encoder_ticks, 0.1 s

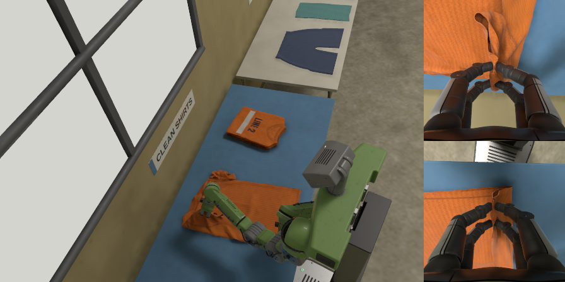R joints -50 -34 33 113 122 145 67, 232 -16 881, 0 1 -100, -26 97 1, 0, tips 19 -9 146, 18 7 147, -18 6 147, -18 -10 147. L joints -14 30 14 63 135 114 80, 664 87 937, 26 6 -96, -26 97 -1, 0, tips 18 8 144, 18 -8 144, -18 -8 144, -18 6 144. Torso joints 775. Base. Camera -105 766 2710, 44 -48 -76, -83 -54 -13
1477,1656,2425,3335,3438,3701,2813,0,19,-9,146,18,7,147,-18,6,147,-18,-10,147,1891,2393,2211,2764,3584,3349,2957,0,18,8,144,18,-8,144,-18,-8,144,-18,6,144,775,0,0,2048

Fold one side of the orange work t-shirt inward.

1495,1651,2410,3344,3454,3680,2812,0,19,25,123,18,-40,108,-18,-42,106,-18,38,109,1872,2403,2190,2755,3603,3299,3004,0,18,-19,126,18,31,115,-18,31,115,-18,-32,114,775,0,0,2048
